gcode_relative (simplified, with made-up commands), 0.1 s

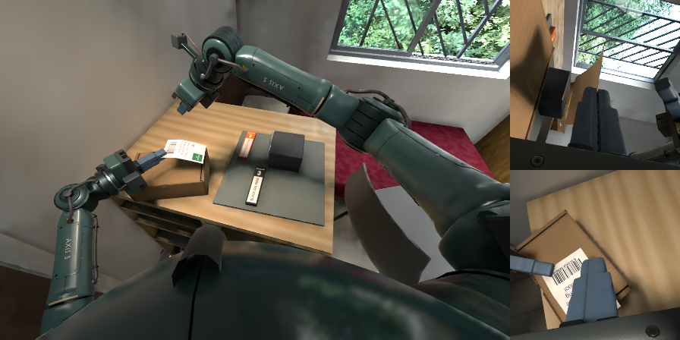R 584 75 251, 37 56 -74, 83 -55 0, 0. L 535 160 148, 57 -82 -3, 1 -4 100, 0. Base. Head -12 50. Camera 105 -16 540, 63 -13 -77, -21 -98 0

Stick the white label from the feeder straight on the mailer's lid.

T1 G91 G1 X0.0 Y0.0 Z0.0 A0.0 B0.0 C0.0 S4.1
T2 G91 G1 X-3.1 Y17.0 Z-0.2 A-0.4 B0.1 C0.8 S0.0
